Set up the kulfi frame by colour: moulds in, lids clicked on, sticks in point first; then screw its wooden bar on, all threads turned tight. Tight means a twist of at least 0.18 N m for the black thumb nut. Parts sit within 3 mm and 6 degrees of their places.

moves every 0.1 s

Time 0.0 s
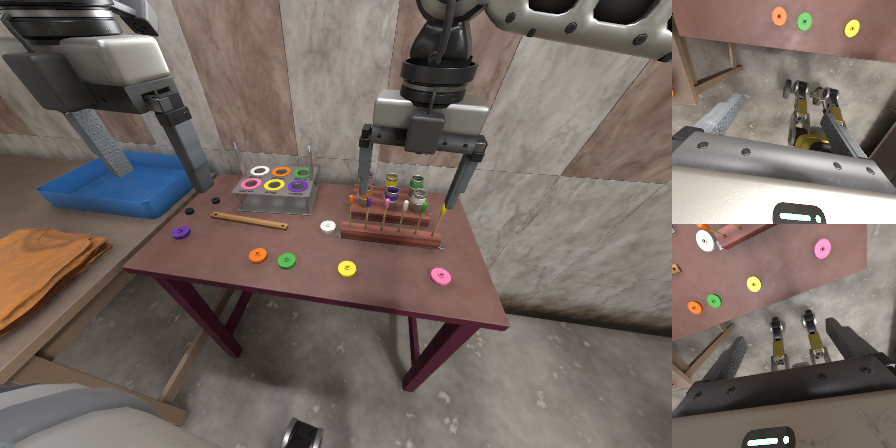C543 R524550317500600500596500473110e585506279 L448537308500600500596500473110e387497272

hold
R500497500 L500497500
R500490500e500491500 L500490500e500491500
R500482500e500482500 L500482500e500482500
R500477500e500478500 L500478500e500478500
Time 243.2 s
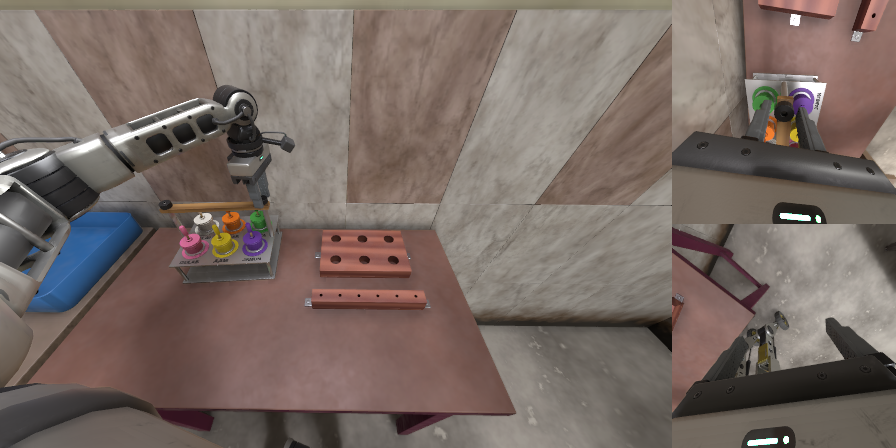C543 R612576257500600500581500441110e622536187 L453587363500600500498500400035e406541309

L500500500499449500500e501498501
L500500500499452500500
L500500500500470500500
hold
L500500500500499500500
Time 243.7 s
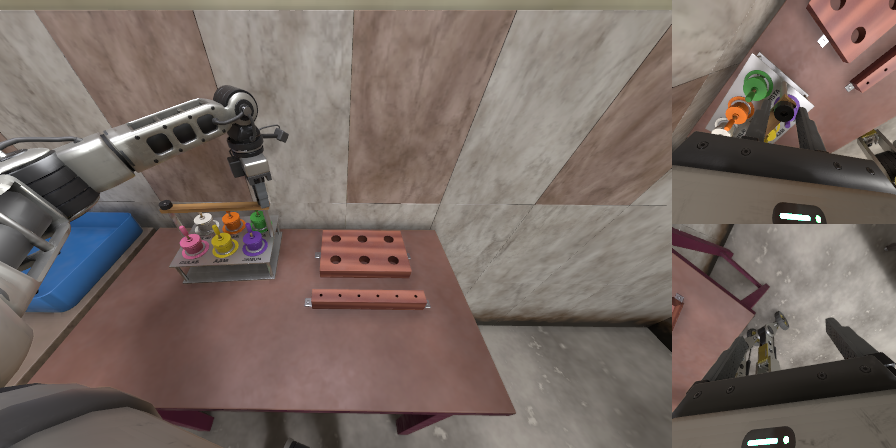C543 R612577257500600500581500441110e622536187 L453587363500600500552500414035e406541309

L500500500500500500478
hold
hold
hold
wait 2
L500500500500522500500
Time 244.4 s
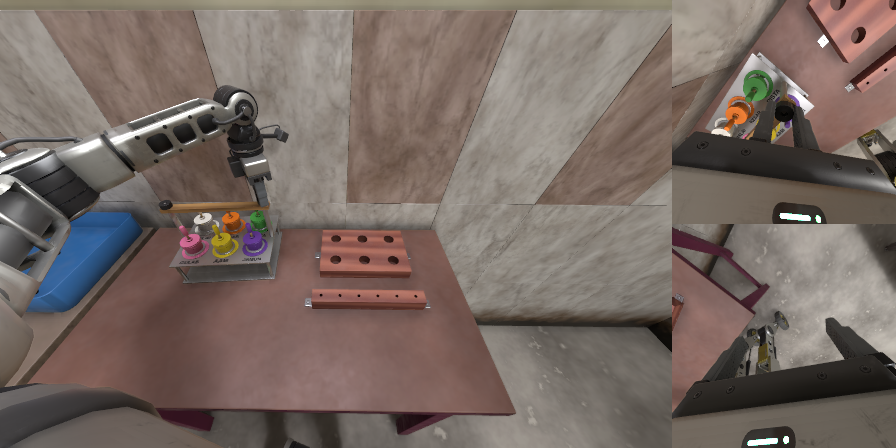C543 R612577257500600500581500441110e622536187 L453587363500600500548500412024e406541309

L500500500500544500500
L500500500500551500500
L500500500500551500500
L500500500500551500500
L500500500500551500500
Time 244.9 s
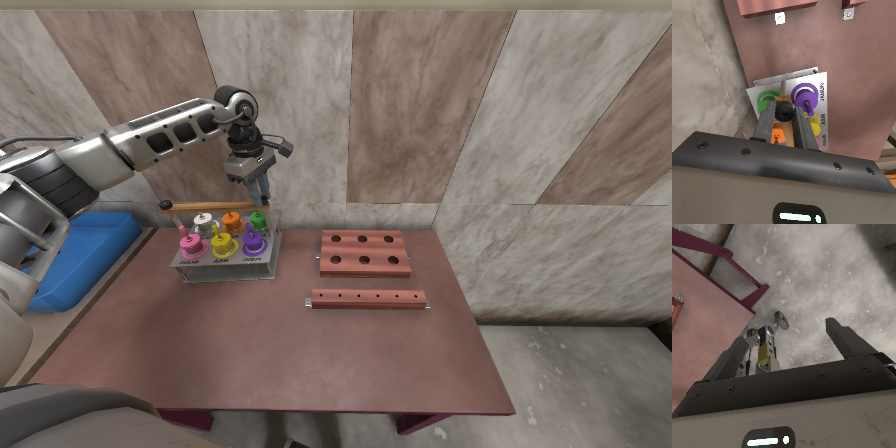C543 R612577257500600500581500441110e622536187 L453587363500600499455499411024e406541309

L500500500500551500500
L500500500500552500500
L500500500500552500500
L500500500500551500500
L500500500500551500500
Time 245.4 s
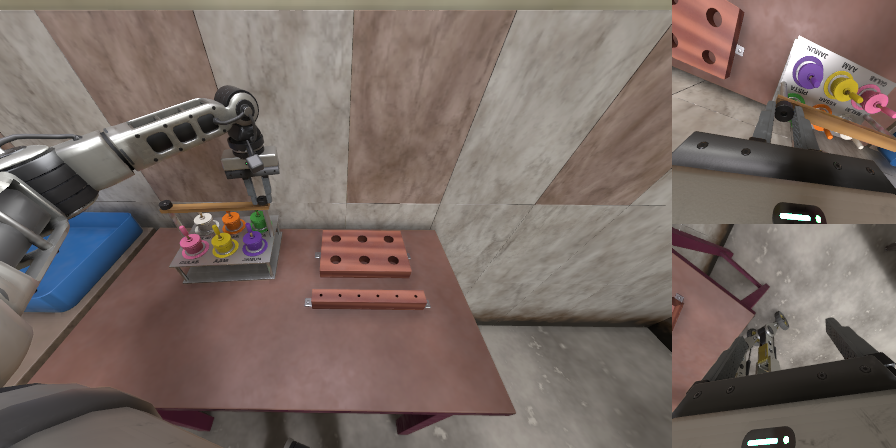C543 R612577257500600500581500441110e622536187 L453587363500600500402499478024e406540309

L500500500500552499500
L500500500500552499500
L500500500500551500500
L500501500500551500500e499495500
L500501500500551500500
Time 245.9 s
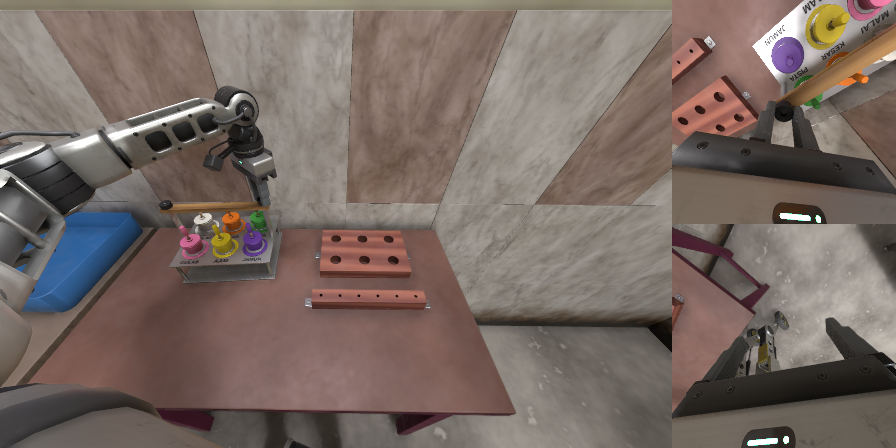C543 R612577257500600500581500441110e622536187 L453587363500600500435500576024e406539309

L500501500500551500500
L500501500500552500500
L500501500500552500500
L500501500499551500500
L500501500500551500500
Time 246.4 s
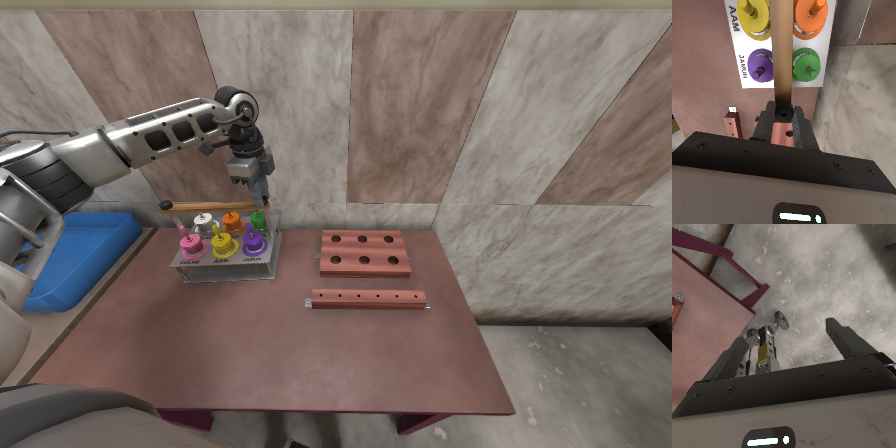C543 R612577257500600500581500441110e622536187 L453587363500600500527500596024e406539309

L500501500500552500500
L500501500499552500500
L500501500500551500500
L500501500500551500500
L500501500499551500500
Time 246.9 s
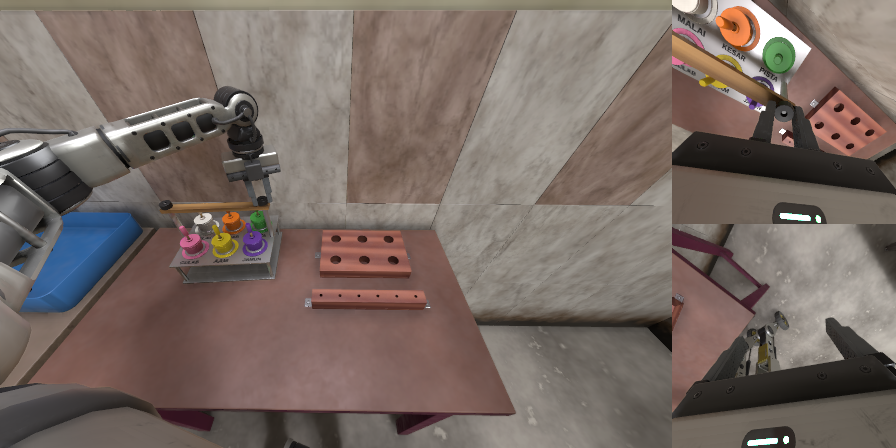C543 R612577257500600500581500441110e622536187 L453588363500600500595500531024e405539309

L500501500500551500500
L500501500500552500500
L500501500500552500500
L500501500500548500500
L500501500500529500500
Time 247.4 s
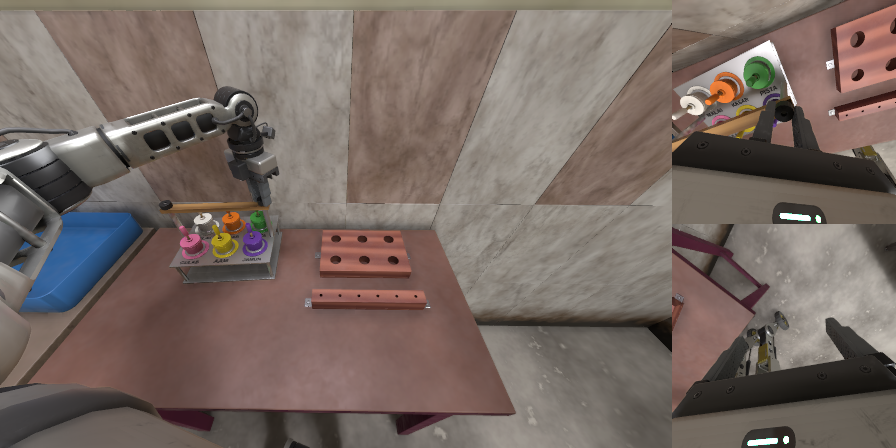C543 R612577257500600500581500441110e622536187 L453588363500600500582500443024e405538309

L500501500500510500500
hold
hold
L500501500500500500511
L500500500
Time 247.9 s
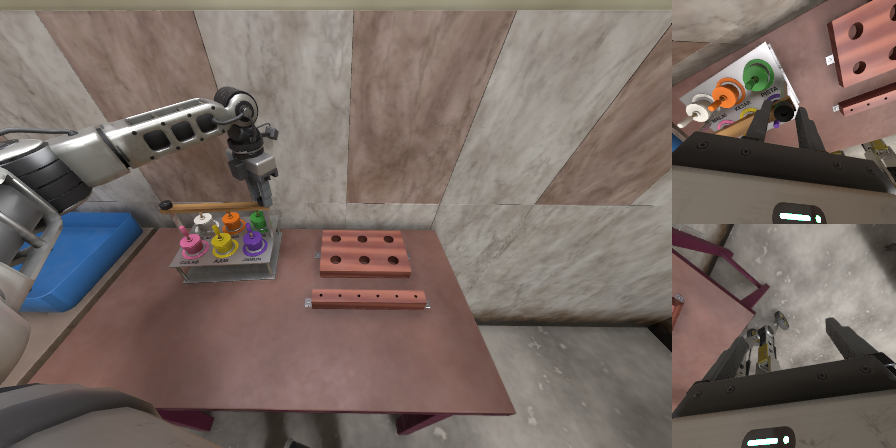C543 R612577257500600500581500441110e622536187 L453588363500600500580500440035e405538309

hold
hold
L500499500500496500500
L500500500500478500500e500498500
L500500500500458500500
L500500500500450500500
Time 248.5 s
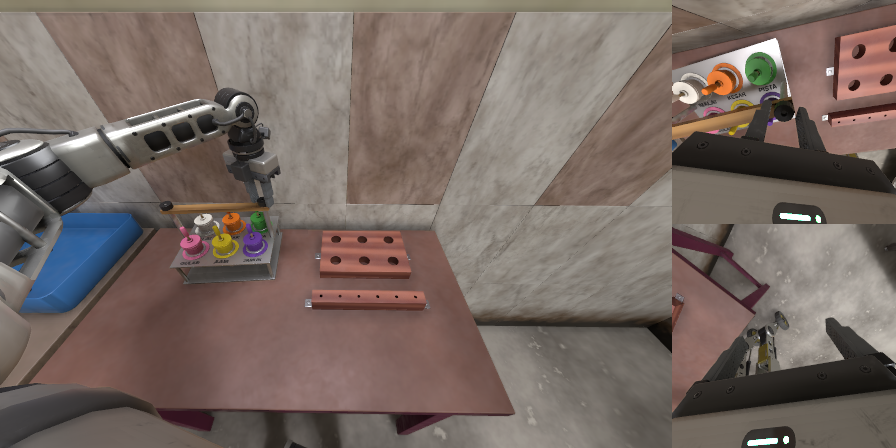C543 R612577257500600500581500441110e622536187 L453588363500600500592500460035e405539309

L500500500500449500500
L500500500500449500500
L500500500500449500500
L500500500500448500500
L500500500500448500500e500497501
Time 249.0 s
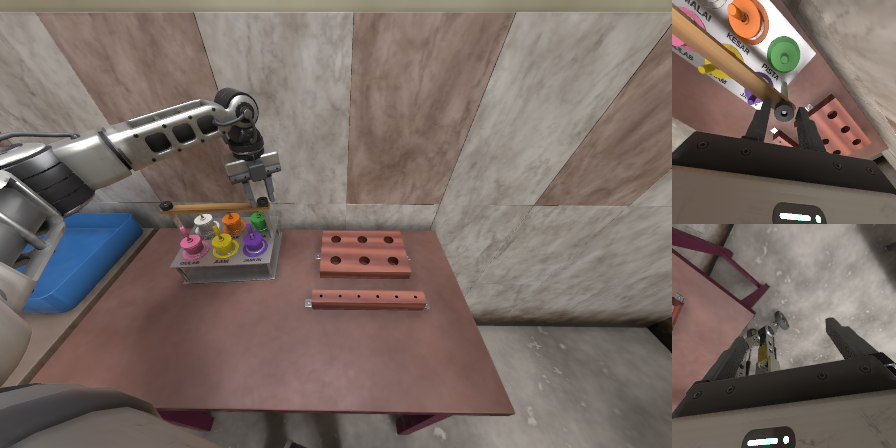C543 R612577257500600500581500441110e622536187 L453588363500600500579500562035e406540309

L500500500500449500500
L500500501500449500500
L500500500500449500500
L500500500500448500500
L500500500500448500500
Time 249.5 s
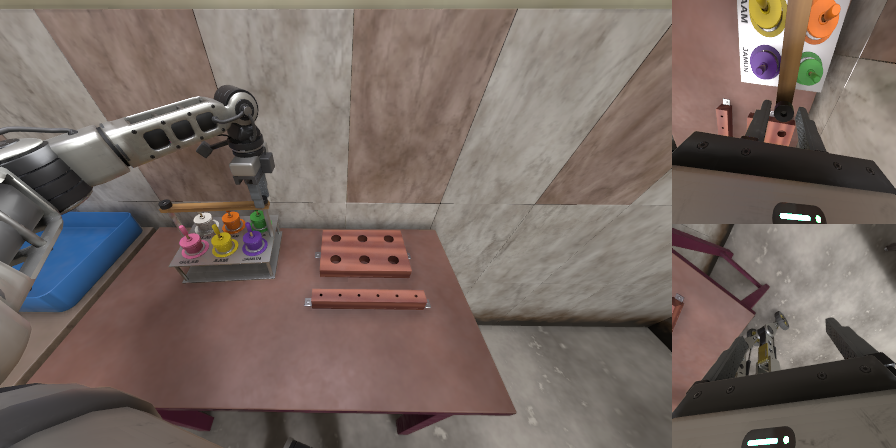C543 R612576257500600500581500441110e622536187 L453587363500600500492500600035e406538309

L500500500500449500500
L500500500500449500500
L500500500500449500500
L500500500500449500500
L500500500500448500500
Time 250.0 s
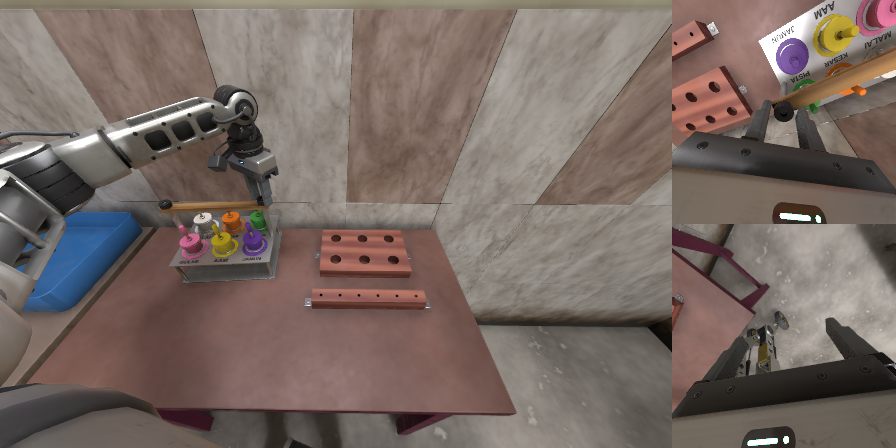C543 R612576257500600500581500441110e622536187 L453587363500600499413500549035e406539309

L500500500500448500500
L500500500500449500500
L500500500500449500500
L500500500500449500500
L501500500500449500500e500498500
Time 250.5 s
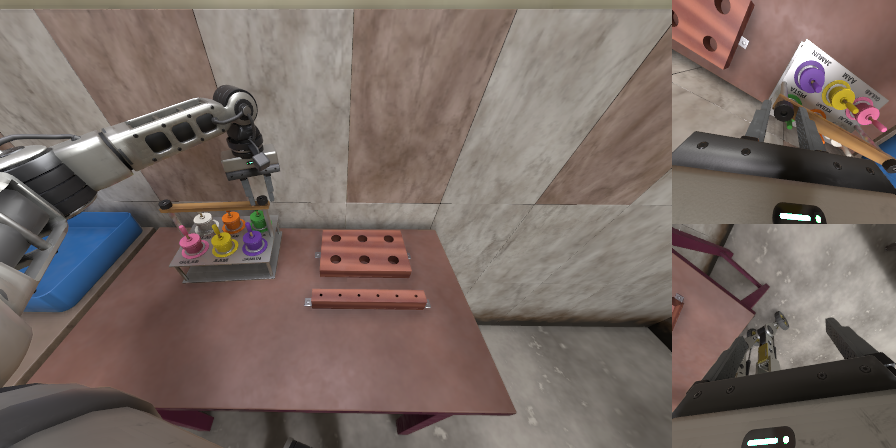C543 R612576257500600500581500441110e622536187 L453587363500600500407500463035e406541309

L501500500500448500500
L500500500500448500500
L499501500499449500500
L500500500499449500500
L500500500500449500500
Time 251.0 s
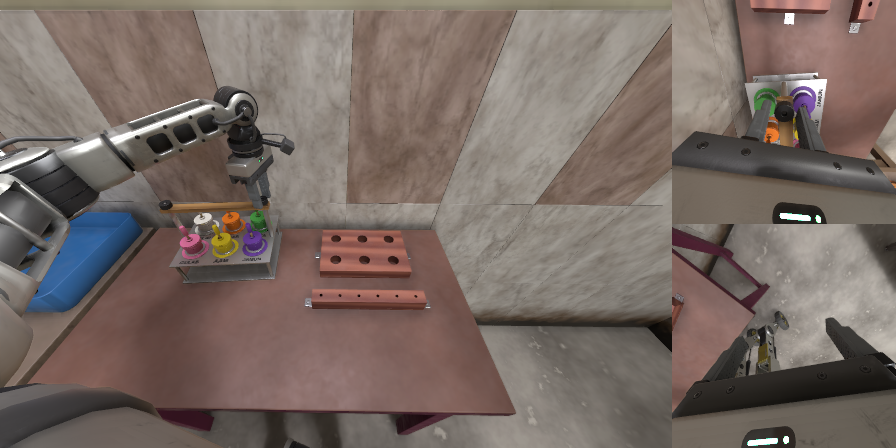C543 R612577257500600500581500441110e622536187 L453587363500600499489499401035e406541309

L500500500500449500500
L500500500500452500500
L500500500500470500500
L500500500500490500500
hold
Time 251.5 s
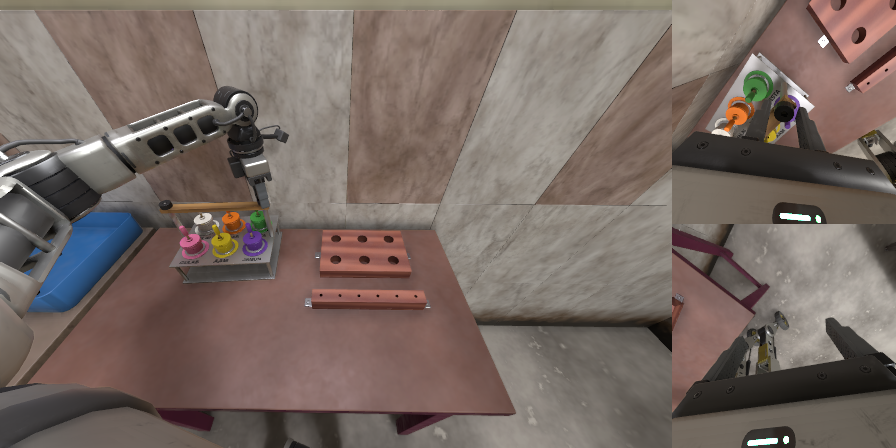C543 R612577257500600500581500441110e622536187 L453587363500600500552500415035e406542309

L500500500500500500478
hold
hold
hold
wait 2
L500500500500522500500
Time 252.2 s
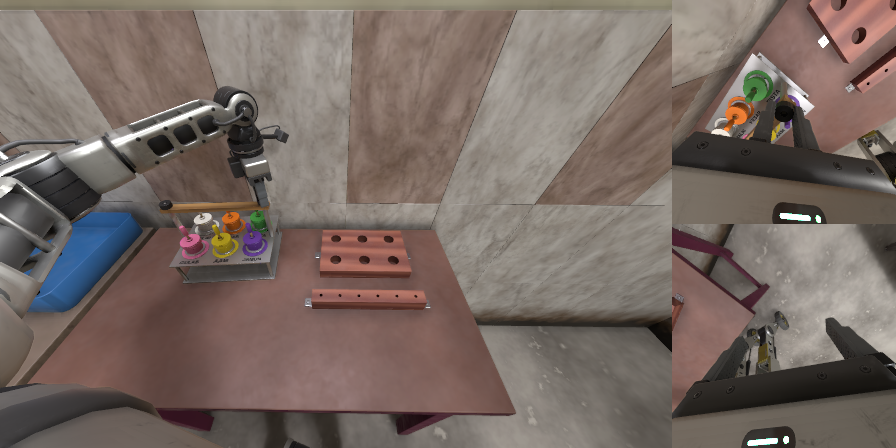C543 R612577257500600500581500441110e622536187 L453588363500600500548500412024e406542309

L500500500500544500500
L500500500500551500500
L500500500500551500500
L500500500500551500500
L500500500500551500500e499495500
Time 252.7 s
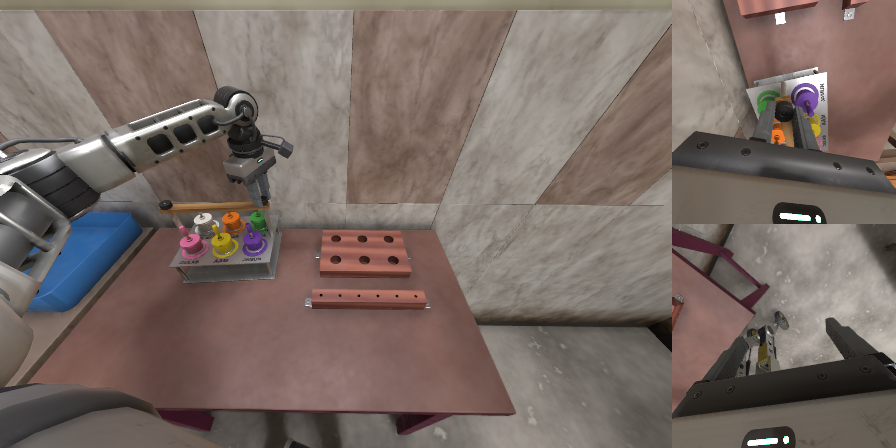C543 R612577257500600500581500441110e622536187 L453588363500600500455500411024e406542309

L500500500500552500500
L500500500500552500500
L500500500500551500500
L500500500500551500500
L500500500500552500500
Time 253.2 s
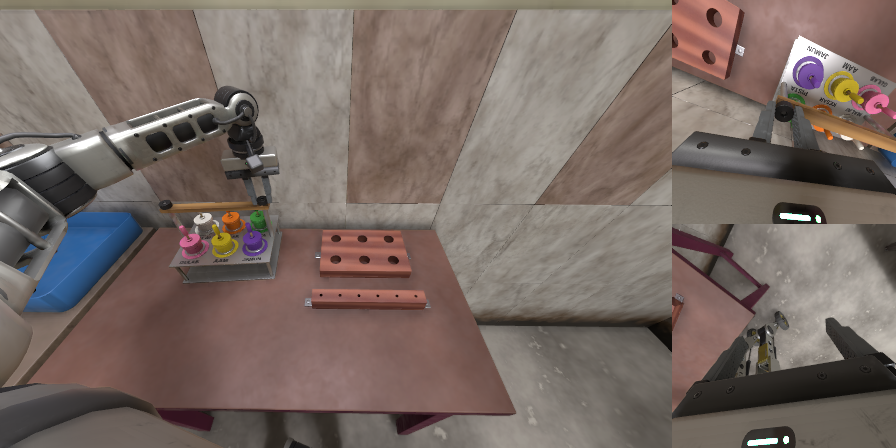C543 R612576257500600500581500441110e622536187 L453587363500600499402500478024e406540309

L500500500500552500500
L500500500500551500500
L500500500500551500500
L500500500500551500500
L500500500500551500500
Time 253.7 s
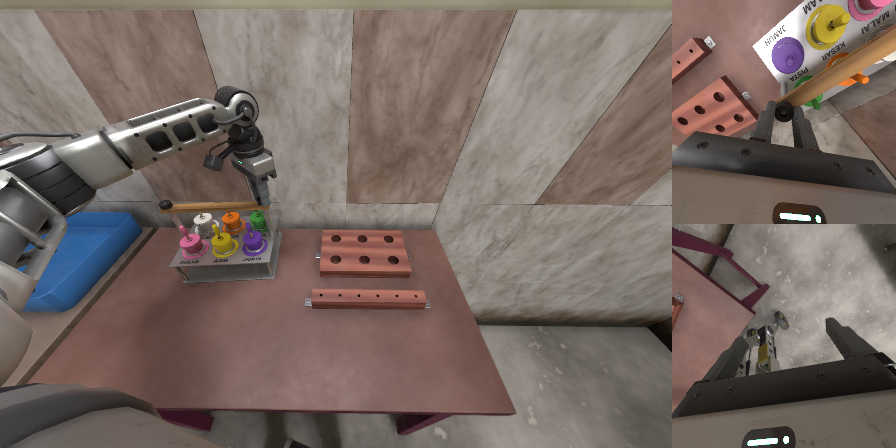C543 R612576257500600500581500441110e622536187 L453587363500600500435500576024e406540309

L500500500500552500500
L500500500500552500500
L500500500500551500500
L500500500500551500500
L500500500500552500500e499495500
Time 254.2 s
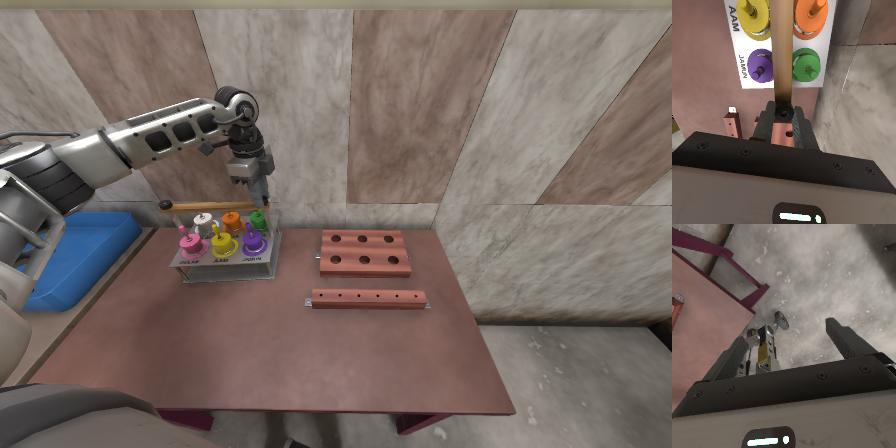C543 R612576257500600500581500441110e622536187 L453588363500600500527500596024e406539309

L500500500500552500500
L500501500500551500500
L500501500500551500500
L500501500500551500500
L500501500500551500500
